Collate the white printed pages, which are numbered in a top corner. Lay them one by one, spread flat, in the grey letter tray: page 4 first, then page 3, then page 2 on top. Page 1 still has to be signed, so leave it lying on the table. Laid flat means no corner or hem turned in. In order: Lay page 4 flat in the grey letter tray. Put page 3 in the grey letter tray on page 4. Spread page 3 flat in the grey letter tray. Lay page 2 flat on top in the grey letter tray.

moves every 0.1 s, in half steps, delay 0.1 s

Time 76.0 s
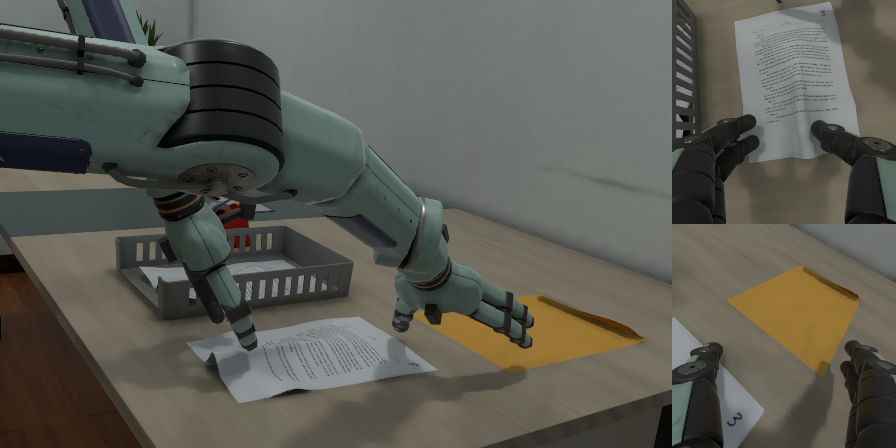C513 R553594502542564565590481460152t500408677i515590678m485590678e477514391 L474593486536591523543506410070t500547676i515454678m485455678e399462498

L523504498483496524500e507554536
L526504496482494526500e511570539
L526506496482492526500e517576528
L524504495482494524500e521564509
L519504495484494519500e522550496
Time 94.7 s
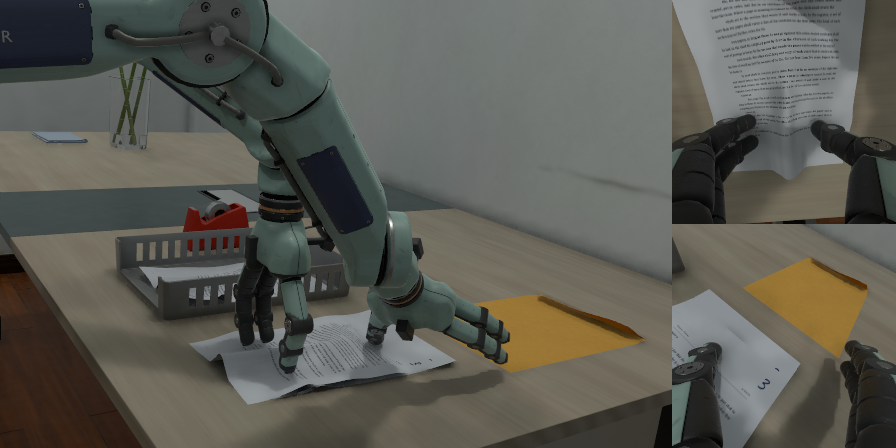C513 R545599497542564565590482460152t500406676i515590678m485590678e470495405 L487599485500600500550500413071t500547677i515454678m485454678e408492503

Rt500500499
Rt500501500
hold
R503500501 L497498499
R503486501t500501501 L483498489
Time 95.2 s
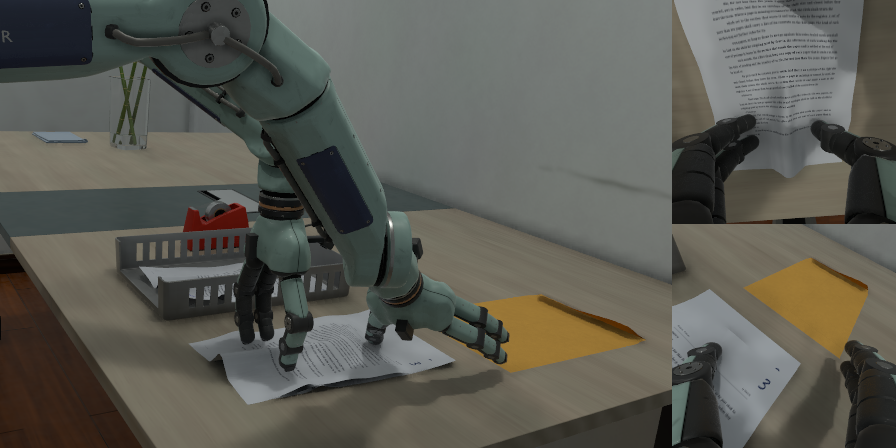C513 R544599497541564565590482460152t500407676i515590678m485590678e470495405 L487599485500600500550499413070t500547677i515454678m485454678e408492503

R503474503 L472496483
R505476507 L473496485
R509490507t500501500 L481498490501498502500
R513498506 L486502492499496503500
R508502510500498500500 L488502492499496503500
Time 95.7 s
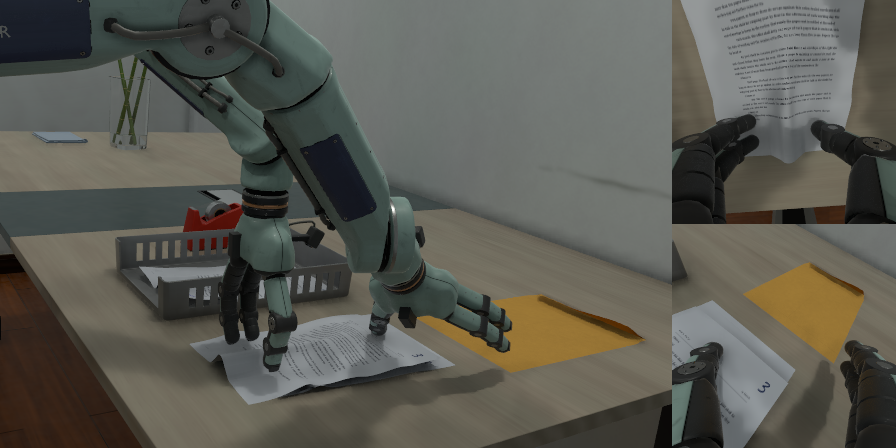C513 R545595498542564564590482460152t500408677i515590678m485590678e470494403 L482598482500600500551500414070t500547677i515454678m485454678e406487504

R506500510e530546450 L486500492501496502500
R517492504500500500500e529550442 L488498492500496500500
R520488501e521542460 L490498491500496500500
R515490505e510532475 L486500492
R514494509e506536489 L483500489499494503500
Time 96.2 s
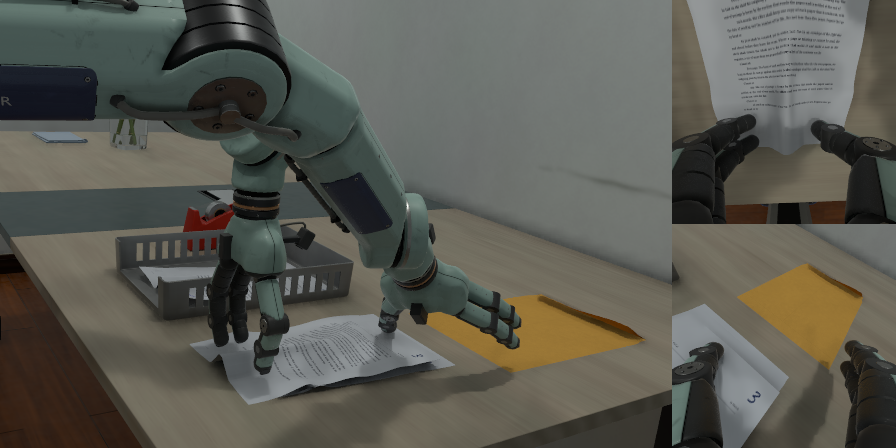C513 R549594500541565564590481461152t500408676i515590678m485590678e476504393 L478598480500600500554500416070t500547677i515454678m485454678e405485504

R522500513 L475502484499488503500
R527504515 L469502480501484504500
R521510509 L469504482501486504500
R510514505502502499500 L477508485499488503500
R503518503 L486512492
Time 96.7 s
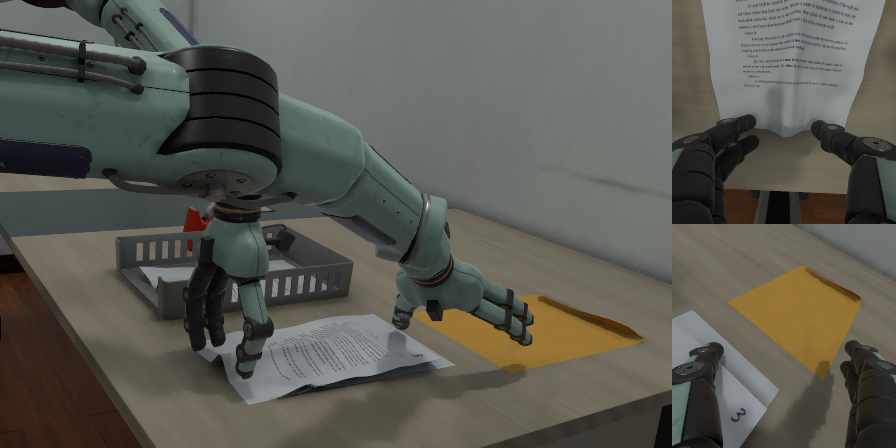C513 R554595503541565564590482461152t500408676i515590678m485590678e476517392 L471599475497600500563502422070t500547677i515454678m485454678e404481504

R501518502 L495514498
R500518500 L497516499
R502514499 L499514498
R500508500
hold
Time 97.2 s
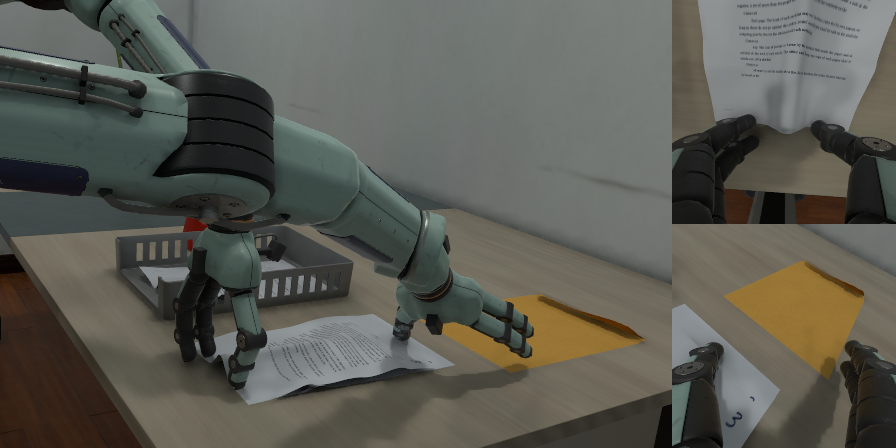C513 R555599503542564565590482460152t500408676i515590678m485590678e476520393 L470602474497600499565501424070t500547676i515454678m485454678e405482504

Li500501500
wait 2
L495506498
L490506495
Rt500500501 L486506492501500502500
L484506491t500501500
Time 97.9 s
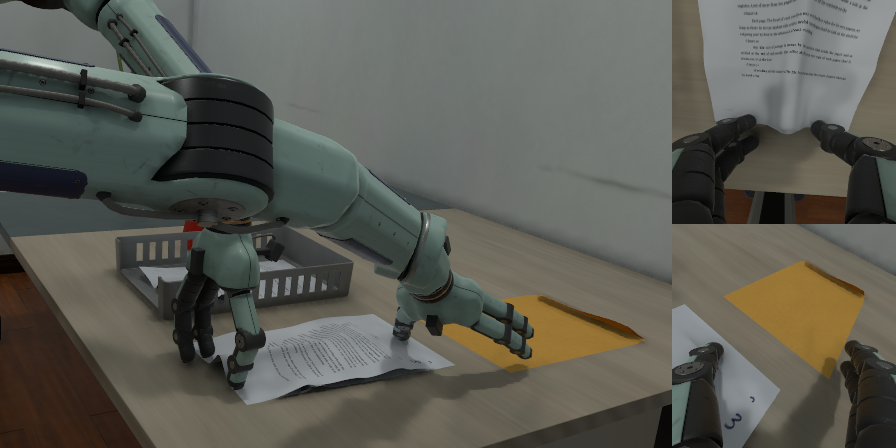C513 R555599503541564565590482460152t500408676i515590678m485590678e476521393 L469602474498600499565501424070t500547676i515455678m485454678e404481504

L481506490
L481506490
Li500500501
Rt500499499
Lt500499501i500499501
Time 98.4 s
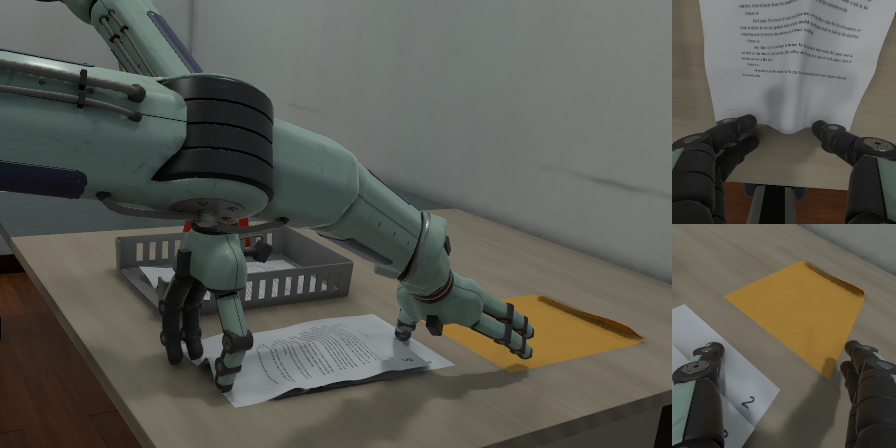C513 R555599503542564565590482460152t500409677i515590678m485590678e476521393 L466602472498600499565501424071t500548676i515455678m485454678e404479504

hold
L495506498
L490506495i500499500
L484506491
L478506487501500502500t500499500
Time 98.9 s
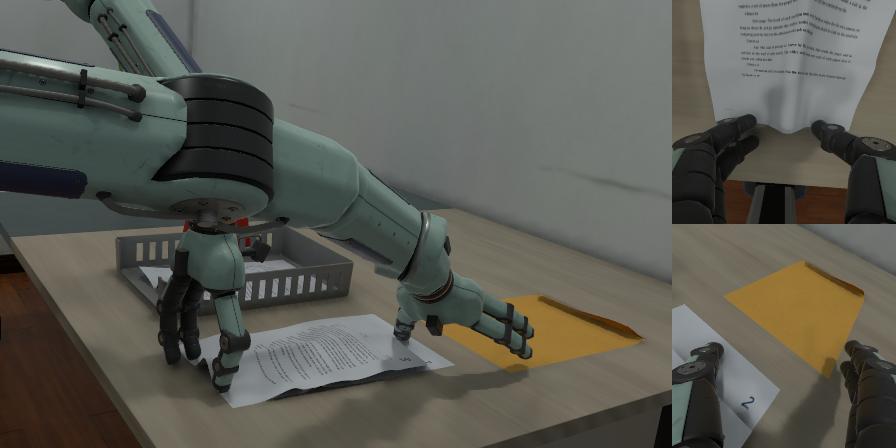C513 R555599503541564565590482460152t500408677i515590678m485590678e476521393 L465602472498600499565501424071t500547677i515455678m485454678e403479504

L470506484
L465506481
L462506478
Rt500499499 L461506476
L464506478
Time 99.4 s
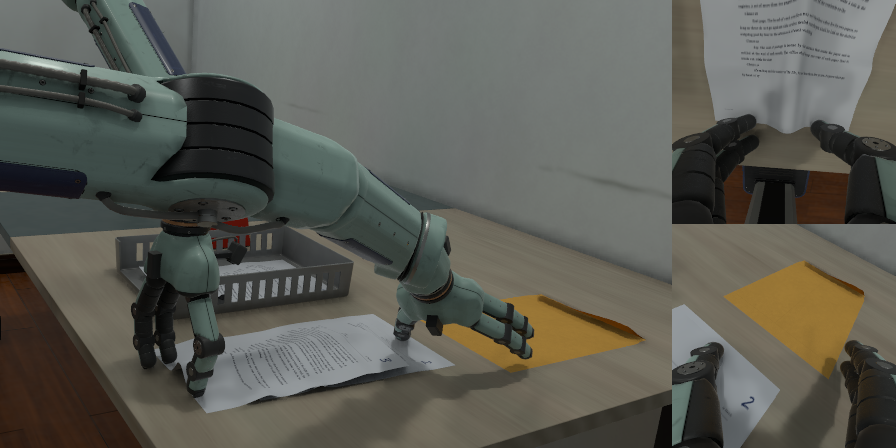C513 R555599503542564565590482460152t500408677i515590678m485590678e476521393 L457602467498600499565501424070t500547677i515454678m485454678e402474503

L466506479
L467506481
L473506485
L479506491
Rt500499500 L486506492t500500499
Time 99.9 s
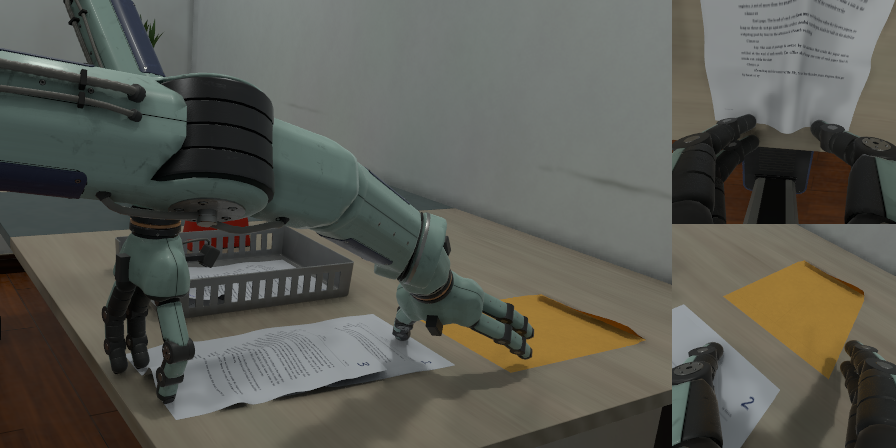C513 R555599503542564565590482460152t500408676i515590678m485590678e476521393 L449602462498600499565501424070t500547677i515454678m485454678e401470501

L490502495
L495490498
L505480502501502502500i500500499
L524478512500506500500t500500501
Rt500500501 L541486523499510498500t500498501i500502500m500503500
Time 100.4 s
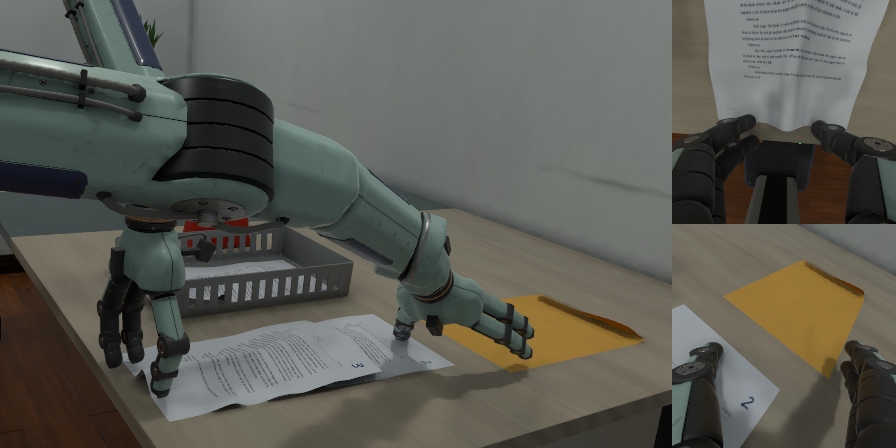C513 R555599503542564565590482460152t500408676i515590678m485590678e476521393 L449599462497600500564502423070t500547676i515454678m485454678e400468501

L552494529499514496500t500495501i500505501m500505500
L553498533499514496500t500495500m500505500
Rt500500499 L548500529501512497500t500495500i500505500m500505500
L538502520501510497500t500495499m500504499
L522508513t500499500i500501500m500501500
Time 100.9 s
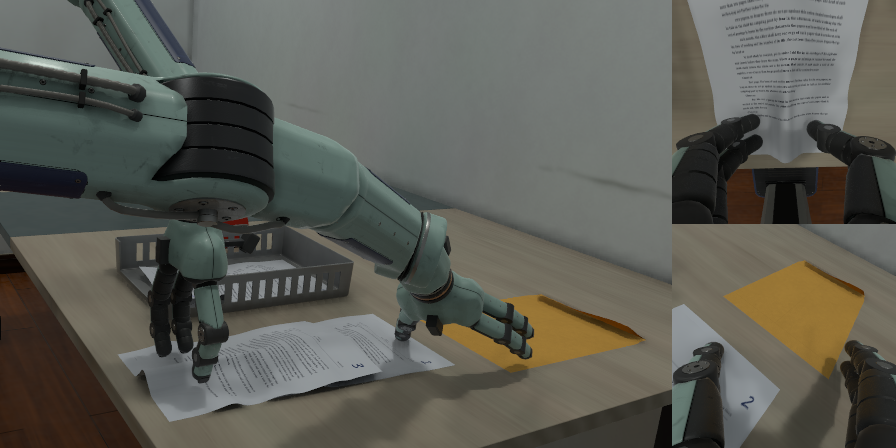C513 R555599503541564565590483460152t500408677i515590678m485590678e476521393 L463598469499600500554500416057t500540677i515460678m485461678e402475504

L512512508499502498500i500501500m500501500
L505516502t500500501i500501500
L503516501t500499500
L501514502t500499500i500501500
L500512500
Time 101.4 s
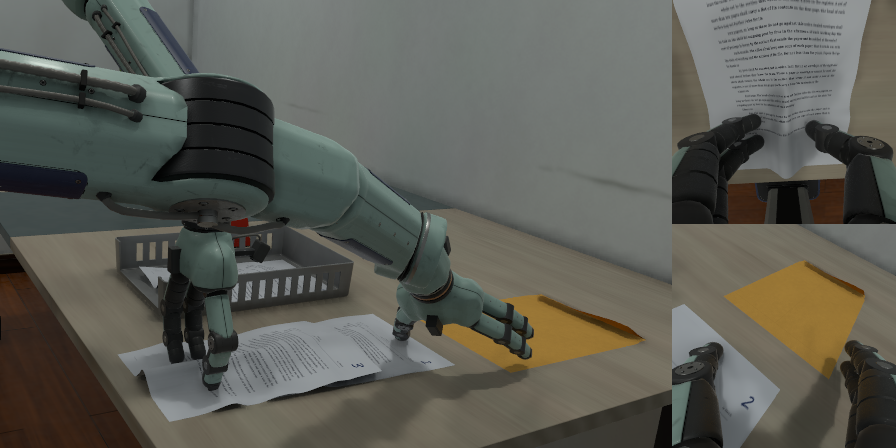C513 R555599503541564565590483460152t500408676i515590678m485590678e476521393 L465602471500600499553499415056t500539677i515461678m485462678e403478505

hold
Li500501500
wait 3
Lt500497500i500502500m500503500
Rt500501501 Lt500495500i500506500m500506500
Lt500494500i500509500m500510500
Lt500494500i500510500m500505500
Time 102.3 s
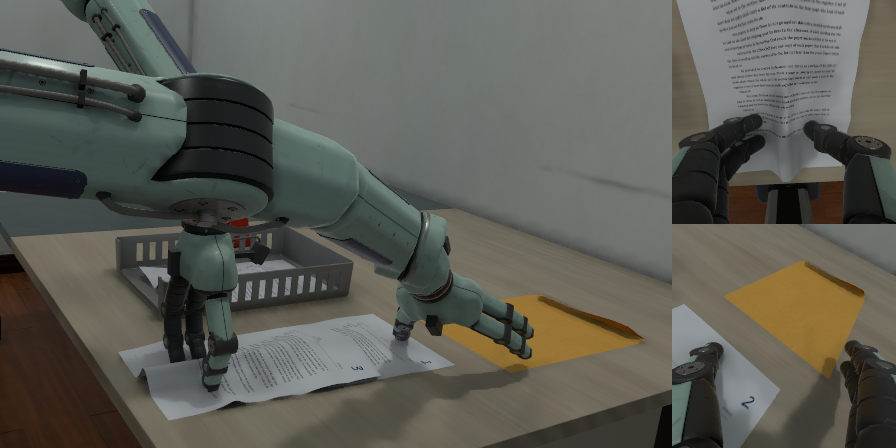C513 R555599503541564565590483460152t500408677i515590678m485590678e476521393 L465602471500600500553500415050t500537677i515464678m485464678e403478505

Lt500494500i500505500m500505500
Lt500498500i500501500m500501500
Lt500487496i500509498m500510498
Lt500477492i500517495m500518495
Lt500475491i500520494m500520494
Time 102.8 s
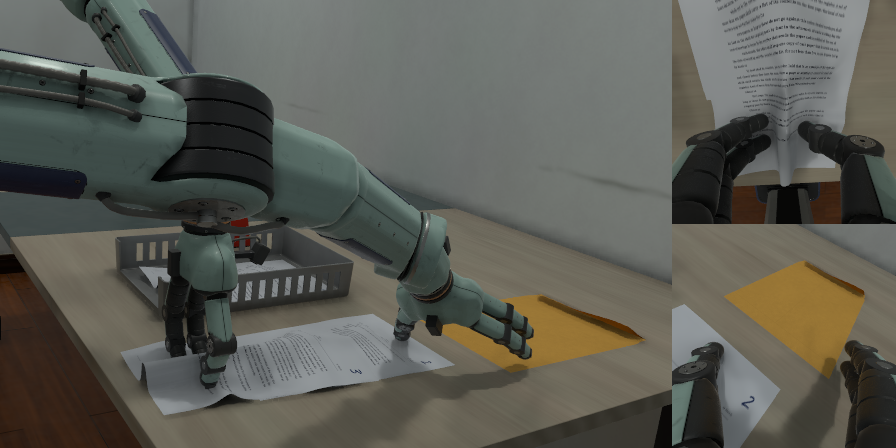C513 R555599503541564565590483460152t500408677i515590678m485590678e476521393 L465602471500600500553499415021t500521673i515477676m485478676e403478505

Lt500486496i500513497m500513497
L500502500t500498501i500504500m500504500
Rt500500499 Lt500504504i500499503m500500502
Lt500506504i500497503m500498502
Lt500506504i500497503m500498502
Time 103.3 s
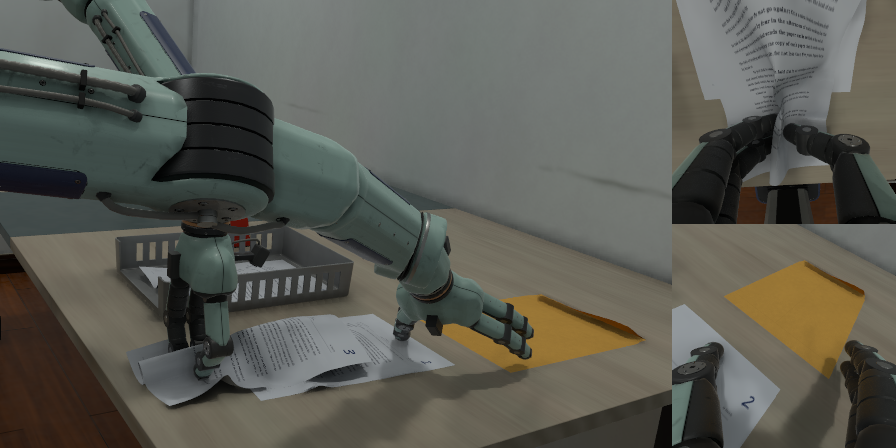C513 R555599503541564565590483460152t500408676i515590678m485590678e476521393 L465603471500600499553499415002t500511672i515487675m485487675e403479505

Li500497502m500498502
Lt500504502
Rt500501501
Li500498501m500498501
L498502501t500499500i500501500m500501500
L498500501t500490497i500507498m500507498
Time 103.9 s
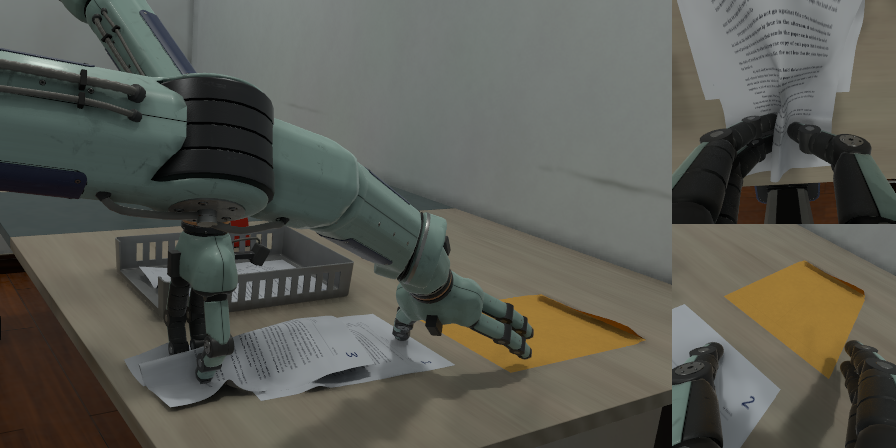C513 R554599503541564565590483460152t500408676i515590678m485590678e476521393 L465602470500600499553499415008t500516675i515485677m485486677e403479505

L500498500t500481491i500514494m500515494
L500494500t500478489i500517493m500518492
L500492500t500482491i500515494
L500494500t500485493i500513495m500514494
L500494500t500486494m500513495
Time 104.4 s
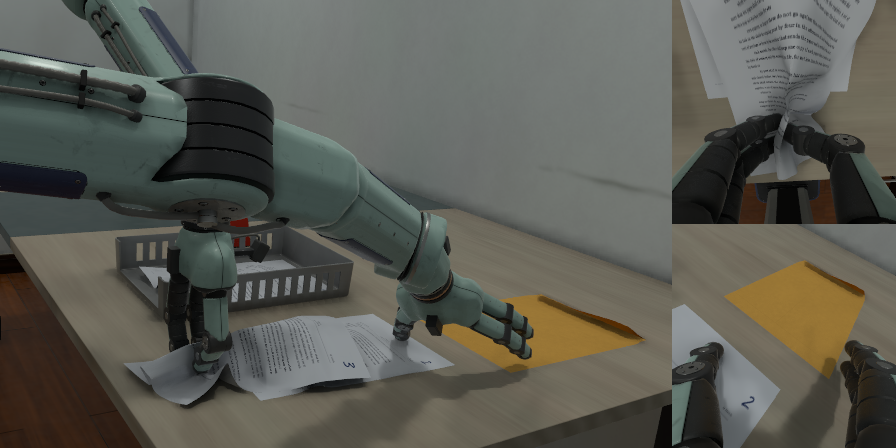C513 R555599503541564565590483460152t500408676i515590678m485590678e476521393 L465601471500600499553499415000t500507672i515491675m485491675e402478505

L500494500t500488494i500511496m500512495
L500492500t500489495i500509496m500511496
L502488499t500491496i500508497m500509497
L501480502502502499500t500494498i500506498m500507498
L499470503503502497500t500495498i500505499m500506498
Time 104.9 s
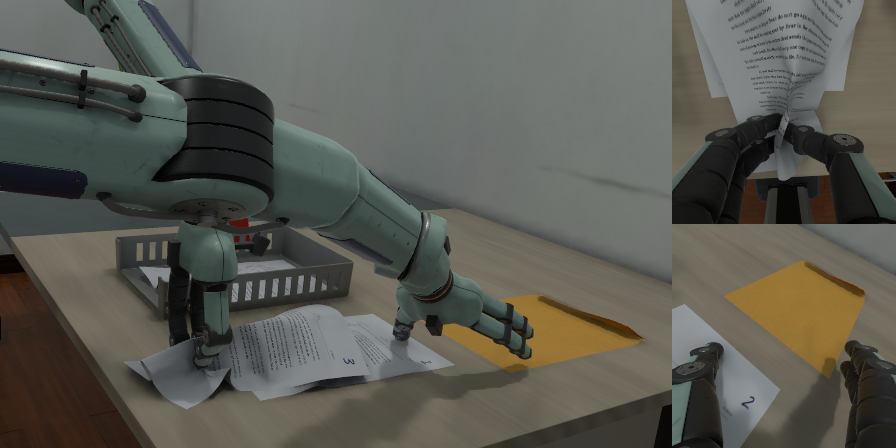C513 R555599503541564565590483460152t500408676i515590678m485590678e476521393 L465598471500600500553500415000t500507673i515491676m485491676e401475505

L498458505504500494500t500497499i500504499m500505498
L498446507506500489500t500499500i500502500m500503499
L497440510509500486500t500501501i500501500m500501500
L494434513514500480500t500502501i500499500
L493430516517500476500t500502501i500499500m500500501e460424485
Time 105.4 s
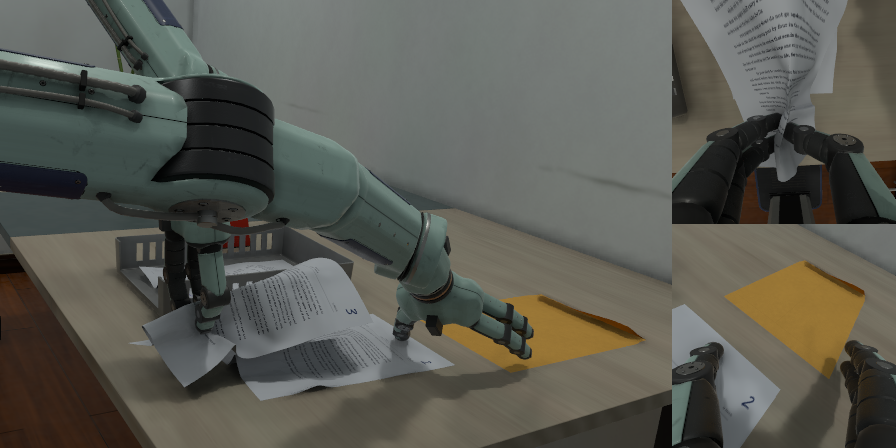C513 R555599503541564565590483460152t500408676i515590678m485590678e476521393 L464585473510599506553500415000t500509674i515491677m485491677e396465504

L493428516516500475500t500502501
L496426519516500475500t500502501i500499500m500499500
L502418521517500476500i500499501m500499500
L507410523515500479500
L512404525512498480500t500501501i500499501
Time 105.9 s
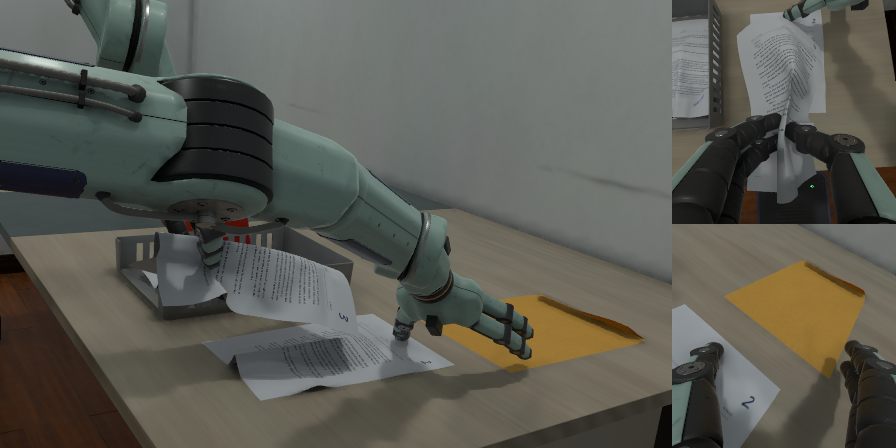C513 R554599503541564565590483460152t500408677i515590678m485590678e476521393 L464564478533592520552500415000t500512676i515489677m485490677e384444499

L516402526512500482500
L518402530511500483500
L516410541511500485500
L512428564508500488500
L507450585505500492500e453490529
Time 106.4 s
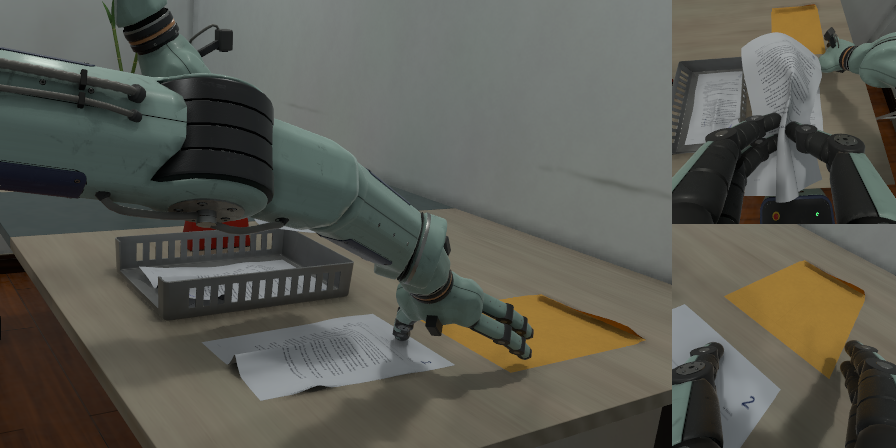C513 R554599503541564565590483460152t500408677i515590678m485590678e476521393 L469539487547583529552500415002t500513677i515488678m485490677e369431495

L505470601504500494500
L501482607
L500486605501500497500
L501486607500500496500
L499486608
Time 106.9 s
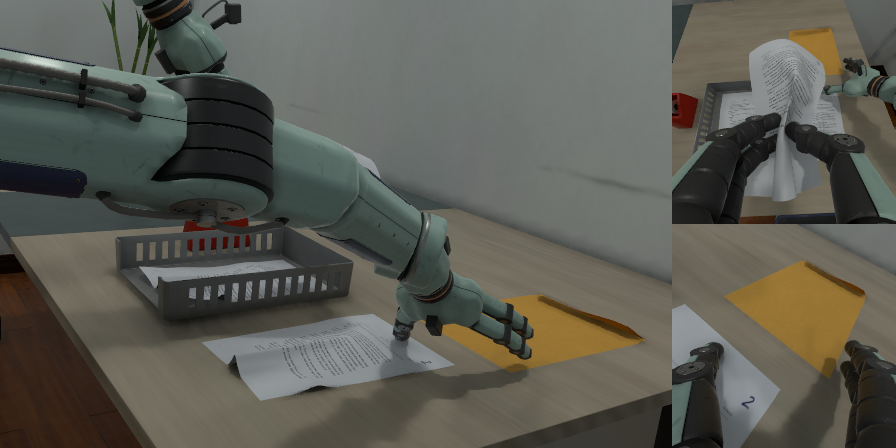C513 R554599503541564565590483460152t500408677i515590678m485590678e476521393 L469531514550581531553500415002t500513677i515488678m485490677e359431504

Rt500500501 L499488608501500497500
L501492607
L500500605
L502512604499500503500
Rt500500499 L500524601498500505500
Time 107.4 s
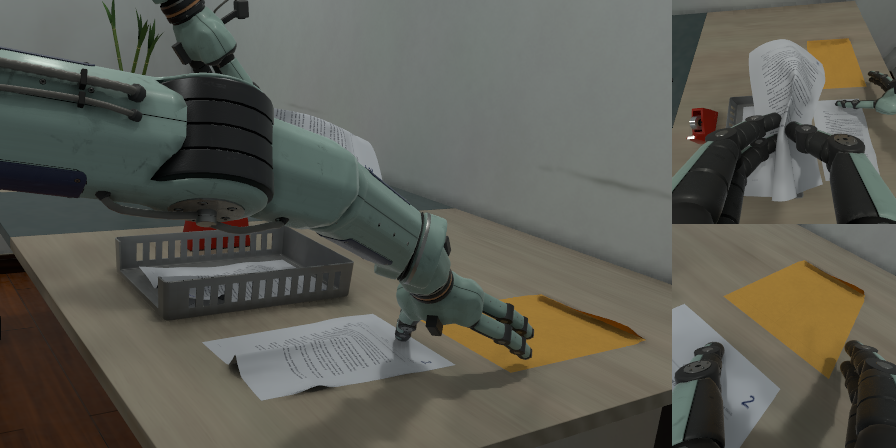C513 R555599503541564565590483460152t500408678i515590678m485590678e476521393 L469530543551580531552500415002t500513677i515488678m485490677e354435513

Rt500499499 L501532592498500505500
L501530579498500505500
L501524564498500505500
Rt500500499 L501518547
L500510523
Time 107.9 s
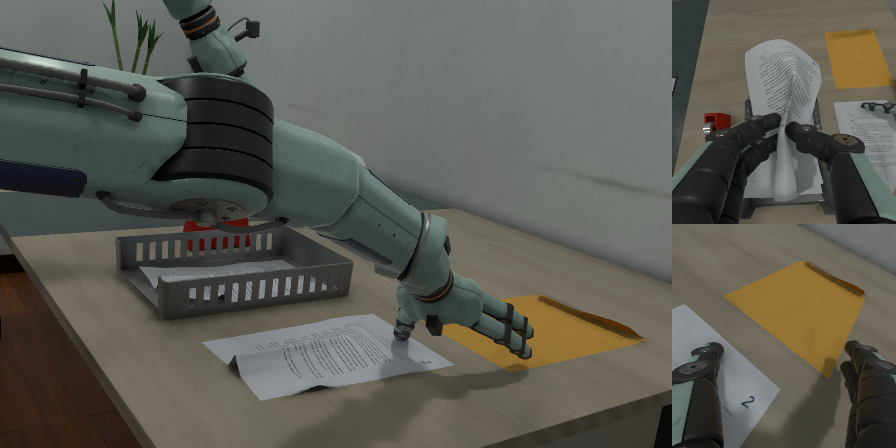C513 R555599503541564565590483460152t500408677i515590678m485590678e476521393 L470537565546584529552500415002t500513677i515488678m485490677e356447525

L500502504500500500500
hold
hold
hold
Rt500500501
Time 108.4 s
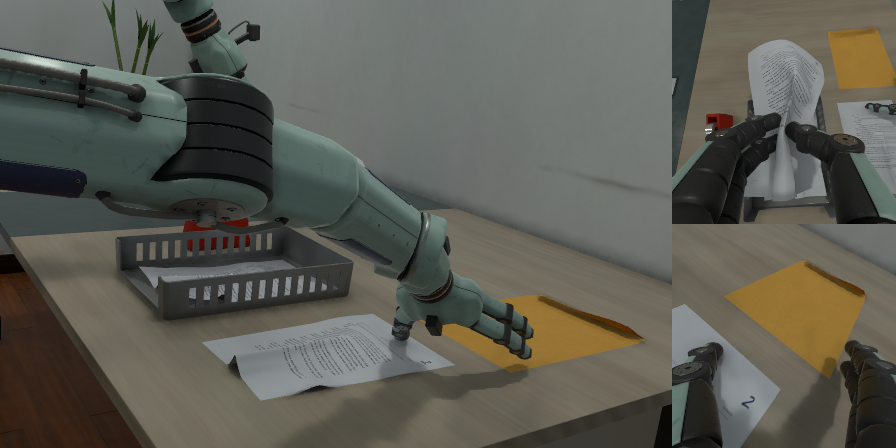C513 R554599503541564565590483460152t500408676i515590678m485590678e476521393 L469538566546584529552500415002t500513677i515488678m485490677e356449526

hold
hold
hold
hold
hold
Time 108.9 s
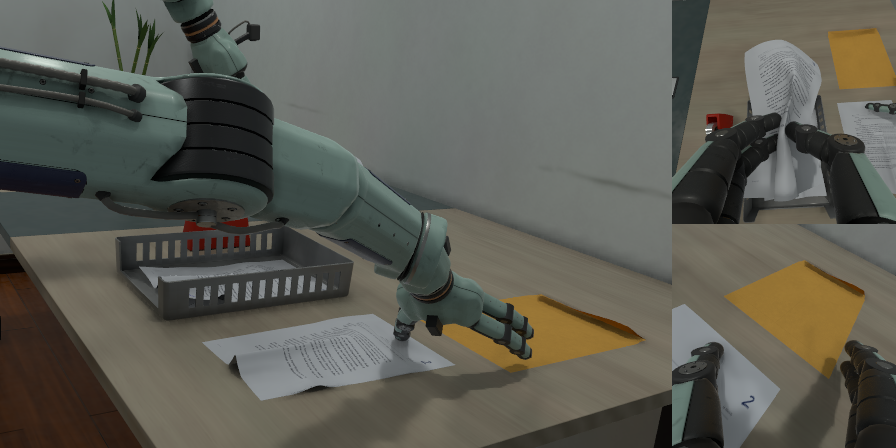C513 R555599503541564565590483460152t500408677i515590678m485590678e476521393 L470538566546584529552500415002t500513677i515488678m485490677e356449526

hold
hold
hold
hold
hold
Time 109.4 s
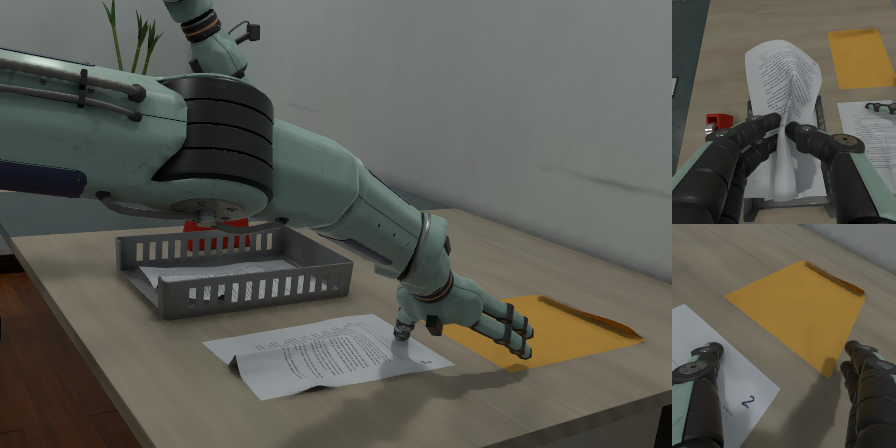C513 R555599503541564565590483460152t500408677i515590678m485590678e476521393 L470538566546584529552500415002t500513677i515488678m485490677e356449526

L491516493
L479534485
Rt500500499 L470548477
L466554472498500501500
L465558471497500503500
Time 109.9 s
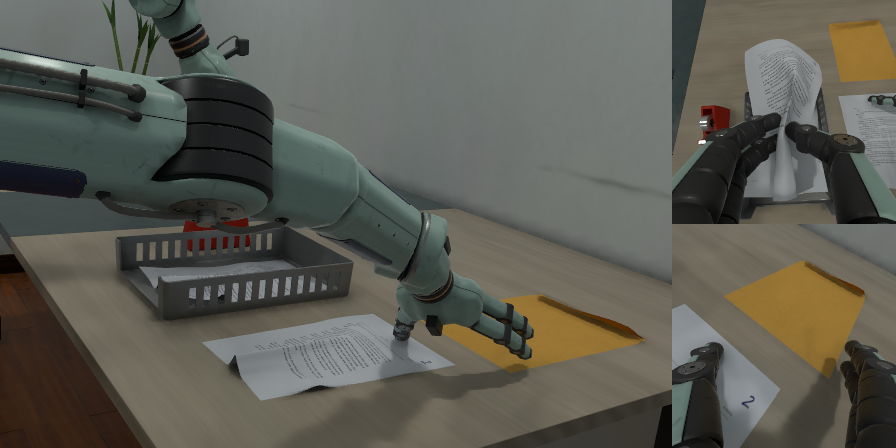C513 R554599503541564565590483460152t500408676i515590678m485590678e476521393 L465546563546584529552500415002t500513677i515488678m485490677e355448525

L464560473498500505500e497502503
L465562477497500508500
L466564479493500509500
Rt500501501 L469566482492500512500
L475566486492500514500
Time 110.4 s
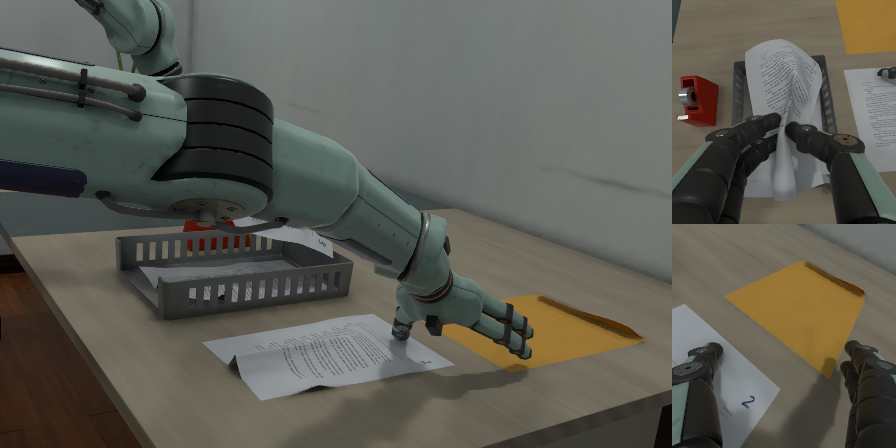C513 R554599503541564565590483460152t500408676i515590678m485590678e476521393 L455564556540588525552500415002t500513677i515488678m485490677e356450527

L483564489491500516500
L491564493489500517500
L494562496489500517500
L497558497489500517500
L499548498489500517500
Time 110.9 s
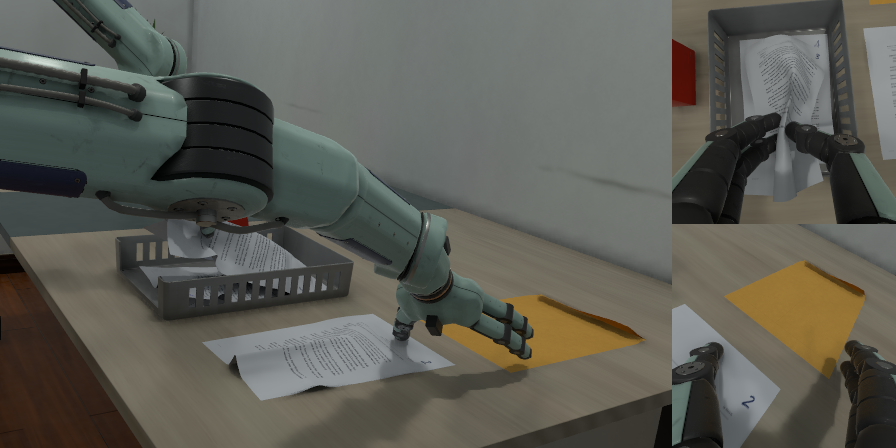C513 R554599503541564565590483460152t500408676i515590678m485590678e476521393 L451580554528595517552500415002t500513677i515488678m485490677e361460531

L497540499491500514500
L497534499491500514500
Rt500501501 L497530499492500514500
L499528498492500514500
L499526498492500514500
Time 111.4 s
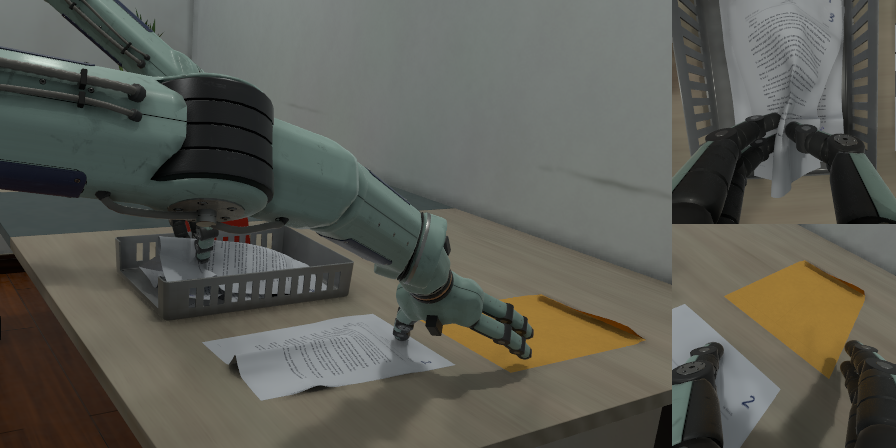C513 R554599503541564565590483460152t500408677i515590678m485590678e476521393 L450590553514599509552500415002t500513677i515488678m485490677e367471535

Rt500501500 L498526501492500514500
L497528499491498514500
L497526499492498514500
L499522498494500511500
L499512498
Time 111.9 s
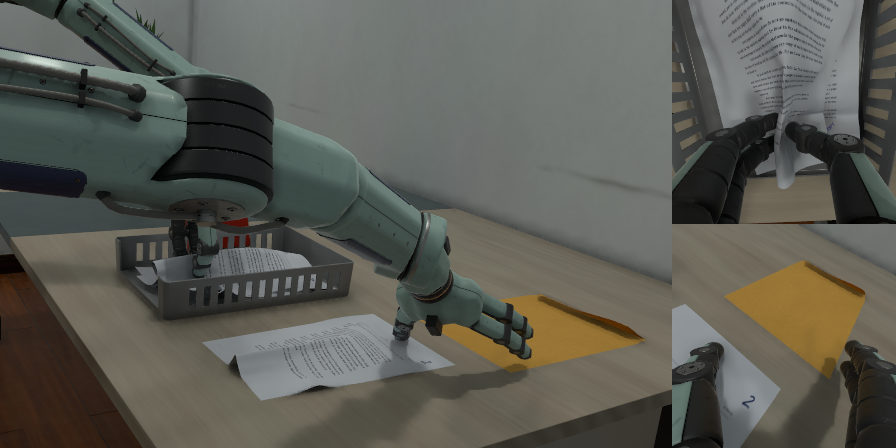C513 R554599503541564565590483460152t500408677i515590678m485590678e476521393 L449597553502600501553500415002t500513677i515488678m485489678e373481535

L500506500499500503500
hold
hold
L500500500
hold
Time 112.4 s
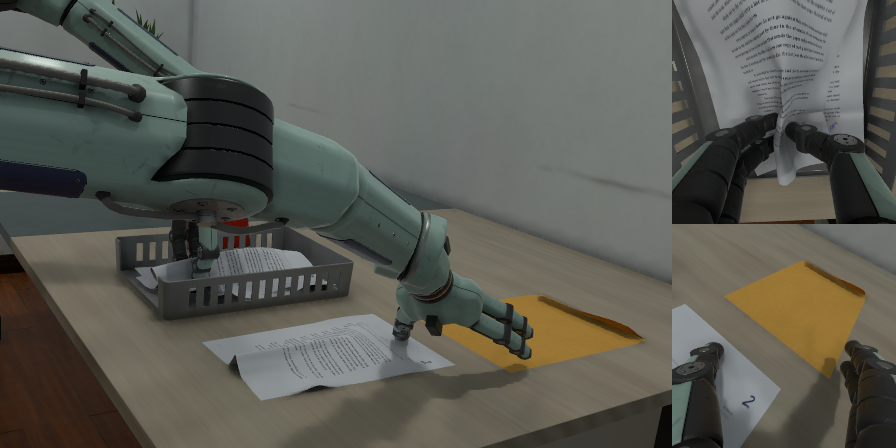C513 R554599503541564565590483460152t500408677i515590678m485590678e476521393 L449598552500600500553500415002t500513677i515488678m485489678e375484535

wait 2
Rt500502501
Lt500505500i500495500m500494501
Lt500515500i500486500m500485501
Lt500520500i500480500m500480500
Lt500516500i500484500m500483500
Lm500490500
hold
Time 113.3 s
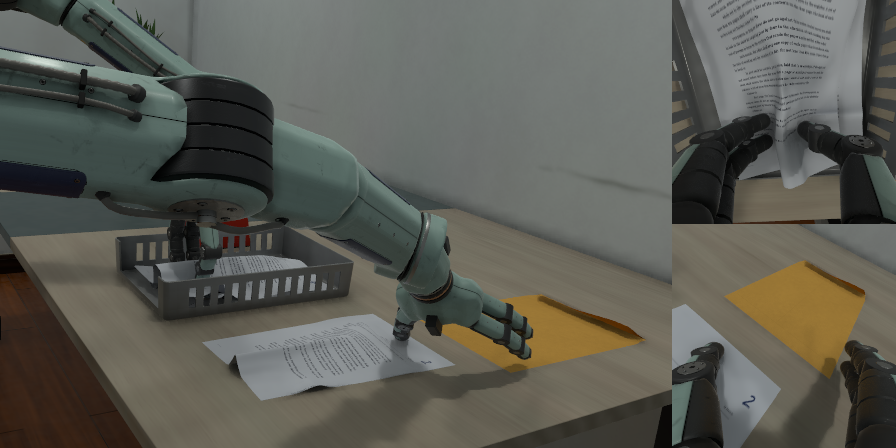C513 R554599503541564565590483460152t500409677i515590678m485590678e476521393 L449598552500600500553500415038t500531677i515471678m485471678e375484535

hold
hold
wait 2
L500486500
L500472500t500501500i500498500m500499500
L502462499t500505500i500495500m500495500
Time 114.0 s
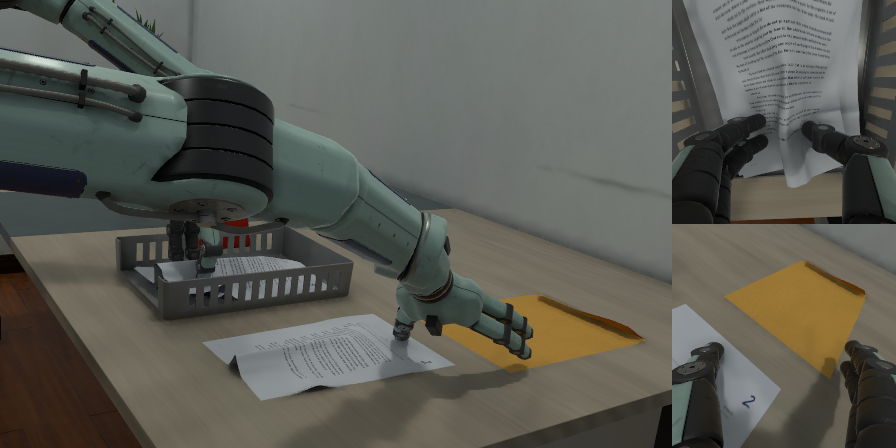C513 R554599503541564565590483460152t500409677i515590678m485590678e476521393 L449595552500600500553500415045t500535677i515467678m485467678e374482535

L501462497t500508500i500492500m500492500
L503456497t500510500i500490500m500489500
Rt500501500 L504448494t500508500i500492500
L509434486
L516428470
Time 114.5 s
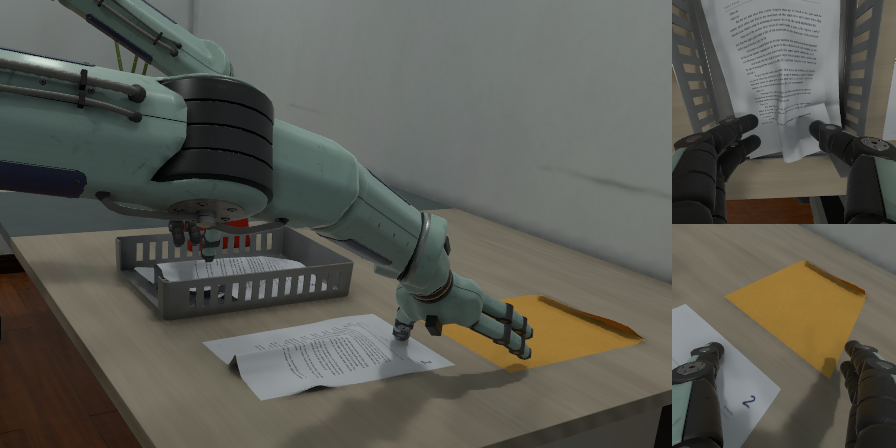C513 R554599503541564565590483460152t500408677i515590678m485590678e476521393 L450584551500600500553500415067t500545677i515456678m485456678e372476534

L531448441500502500500
L542476415i500499500
Rt500502501 L549496404498502501500
L551502403498504501500
L549504404
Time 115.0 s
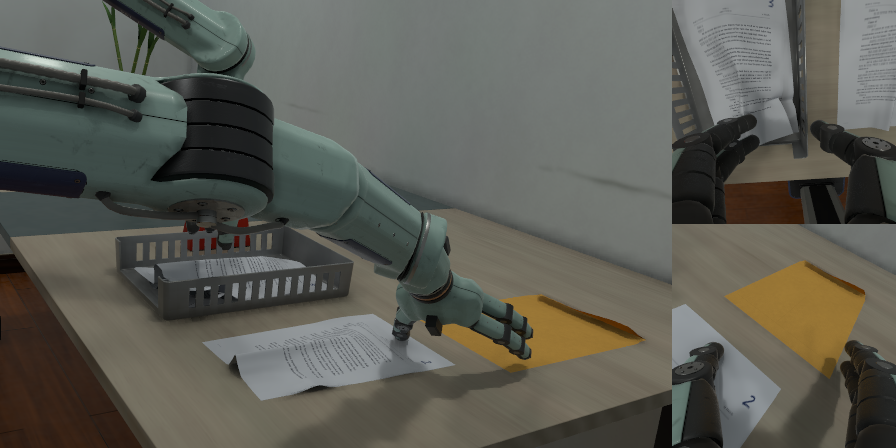C513 R554599503541564565590483460152t500408677i515590678m485590678e476521393 L461575529500600500551500414069t500546677i515455678m485455678e380469525

L551504403500502500500
Rt500503501 L551510403
R503502501 L551516405
R502492499 L555522408
R500482500t500503502 L555526410e554534456
